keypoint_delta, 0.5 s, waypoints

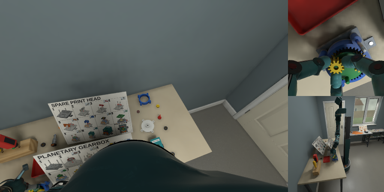R -558 784 -25, -1 100 0, 74 0 -67, 21, tips 0 -19 152, 16 9 151, -16 9 152. Base. Camera 856, 0 82 57, 100 0 0

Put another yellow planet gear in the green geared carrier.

R501504500511500490489499510t500505497i494496497m507495496 B500500500
